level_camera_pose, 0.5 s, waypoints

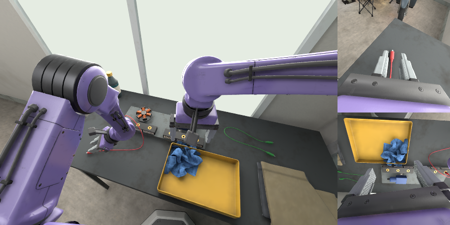R 66 369 224, 0 100 0, -100 0 7, 94. L -349 597 305, -81 59 -9, -11 0 99, 28. Base. Camera 1372, 0 76 65, 100 0 0
R516592306500600500400500507094 L413649326419559491489500599028 B500500500

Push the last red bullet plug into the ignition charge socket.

L407658325420559488485500599028
